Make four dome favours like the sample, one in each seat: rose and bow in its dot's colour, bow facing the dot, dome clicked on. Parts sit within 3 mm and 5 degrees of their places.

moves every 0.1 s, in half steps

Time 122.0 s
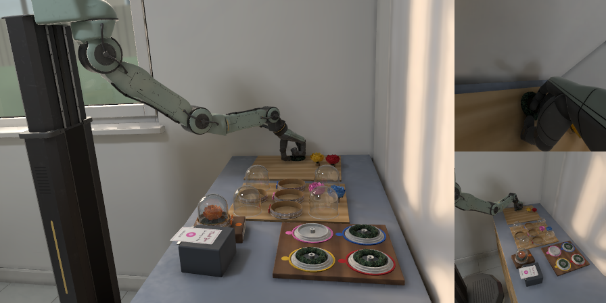C515 R562634678500600500589500545005t522538629i524573630m508552589r487548579e465567615

Rt500502500i500495500
Rt500502500i500495500
Rt500499500i499500500
Rt500501499i500499499m500500499r500500499
R500498498t500503498i500498498m500500496r500500496
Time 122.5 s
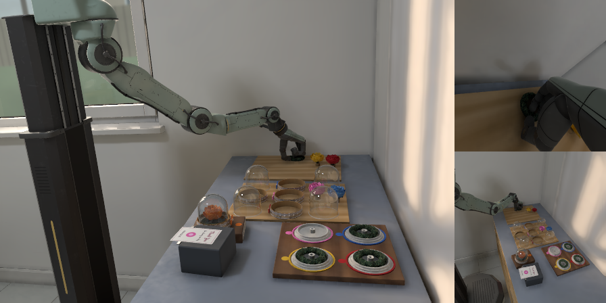C515 R562634678500600500589500545003t522539629i524569630m508552589r487548579e465567615

R500486498
R499468496t501504499i501496499m500500496r500500496
R499456489m500500496r500500497
R498454477t500503499m500500496r500500497
R497462464500504500500t500504499m500500496r500501497
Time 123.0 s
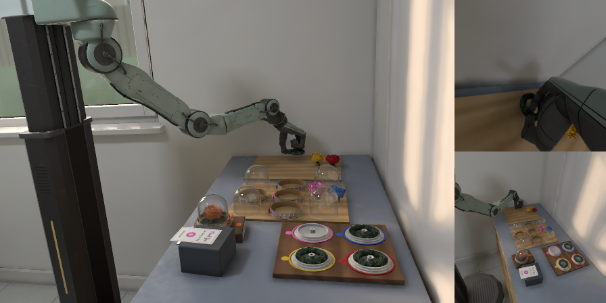C515 R562624674500600500589500545002t522540628i525569631m508553582r487548573e463570612

R495472453500508500500m500500496r500501497
R493480430500512502500i500496498
R490486407500516502500m500501498r500501498
R487490396500516502500
R486490391500516502500
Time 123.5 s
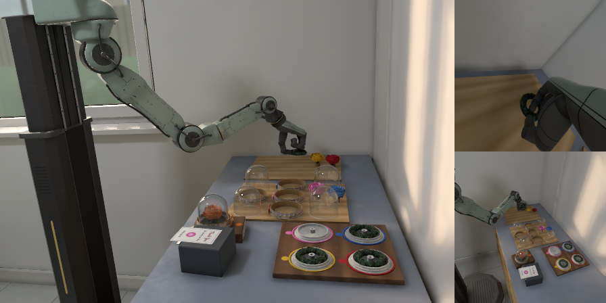C515 R559620654500600501594500534002t522540629i524569631m508553578r487550570e457580602

R489488390498516500500
R488488392498514500500
R488488392500514502500
R489488390500516502500
R489488390498516501500
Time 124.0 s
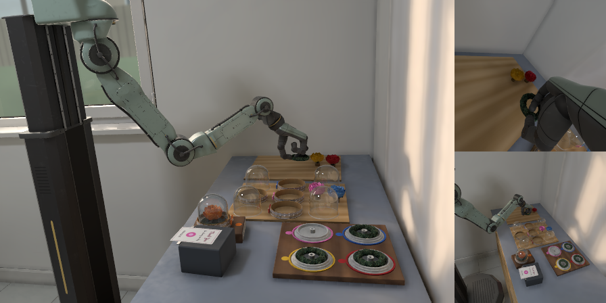C515 R555616621501600501598499519002t522540629i524569631m508554578r487550569e450589589

R489490390498516501500
R489490390500516502500
R489488390500516502500
R489488390498516501500
R489488390498516501500
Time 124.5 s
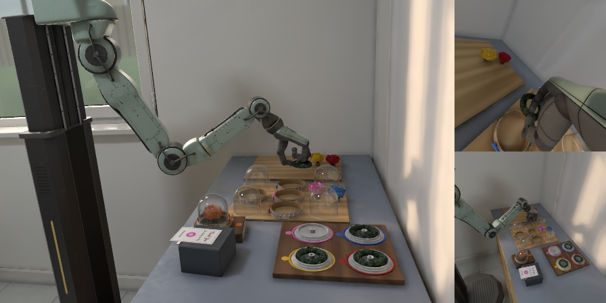C515 R552612590500600500600500504002t522540629i524569631m508554578r487550569e445592578

R489488390498516500500
R488490392498514500500
R488488392500516502500
R490486392500516502500
R488488392498516500500
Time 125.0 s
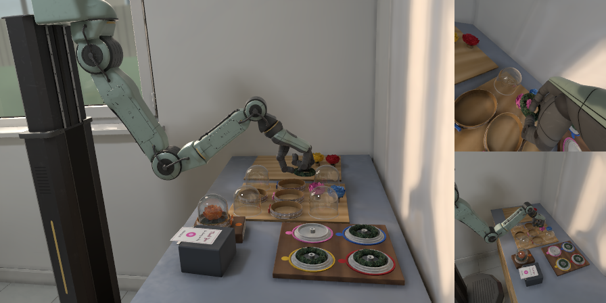C515 R549609560500600501599500489002t522540629i524569631m508554578r487550569e443593569

R488488392498516500500
R488488392500516502500
R488488392500516502500
R488488392498514500500
R488486392498516500500
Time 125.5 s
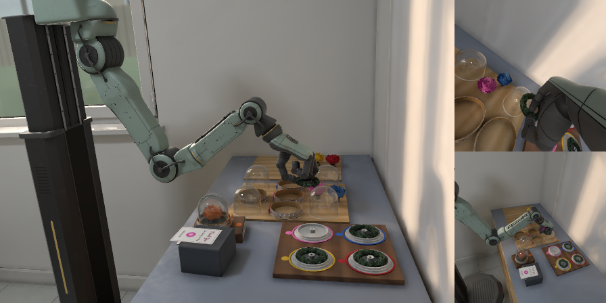C515 R545606533500600501597500476002t522540629i524569631m508554578r487550569e444592558

R488488394498518500500
R489492398498516500500
R491502413498514500500
R492516432500512502500
R494536451500508502500
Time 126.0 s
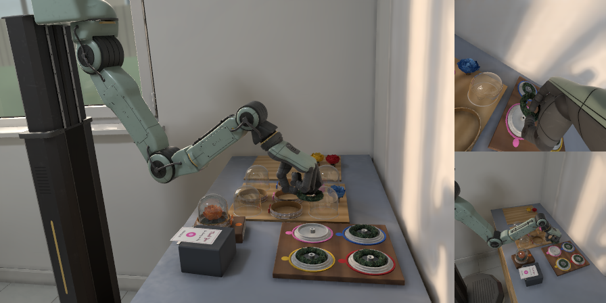C515 R542607506500600501592501462002t522540629i524569631m508554578r487550569e445589549

R496548466
R497560481
R498562491
R499556498
R500540500499500498500
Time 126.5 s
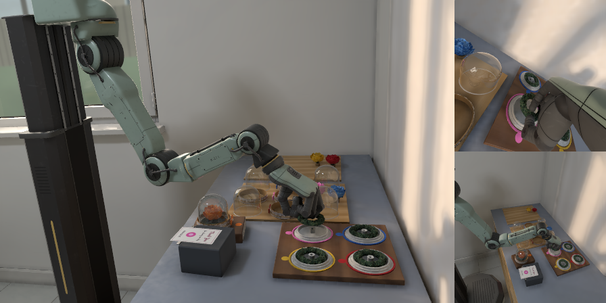C515 R542621502499600501592501461002t522540629i524569631m508554578r487550569e441591549

R500520500
hold
R500500500
Rt500503499i501495497r500501500
hold
R502508500
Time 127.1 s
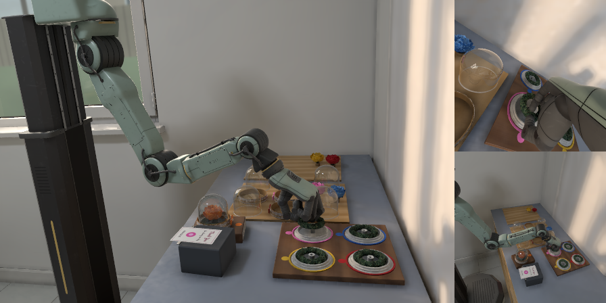C515 R542624502500600500592500461002t522540629i524569631m508554578r487551569e440592550

R504516499
R502518499
R502516499
R500512500
hold
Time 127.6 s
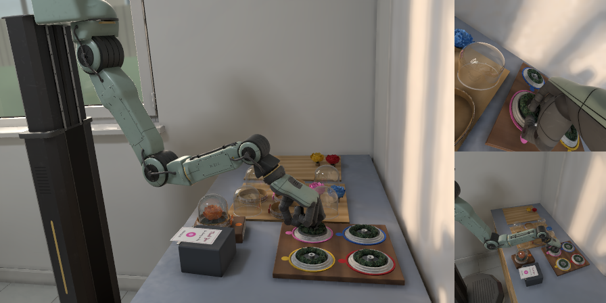C515 R542628502500600500592500461002t522540629i524569631m508554578r487551569e440592550

hold
hold
Rt500502500i500498499
Rt500499500i500499500
Ri500501500
hold
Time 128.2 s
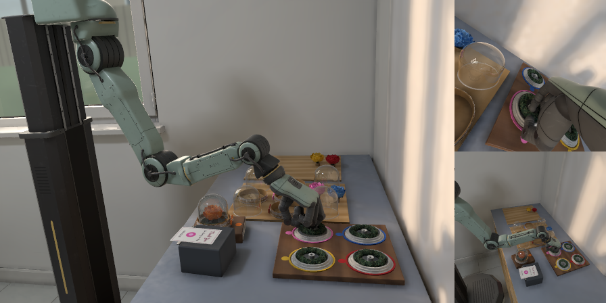C515 R542628502500600500592500461003t522539629i524569631m508554578r487551569e440592550

Rt500499500i500502500
Rt500498500i500502500
Rt500495500i499506500m500499505r500498504
Rt500497500m500500507r500499506
Rt500499500m500500507r500499507
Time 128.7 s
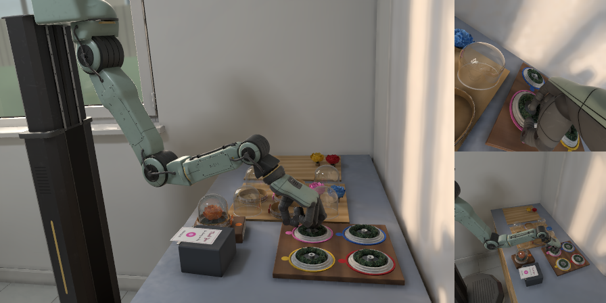C515 R542628502500600500592500461009t522535629i524575631m508553582r487550573e440592550

Rt500501500m500500506r500499506
R500492500m500499505
R502478500m500500502r500499502
R508464502500498500500m500500502r500500501
R519454505500494500500
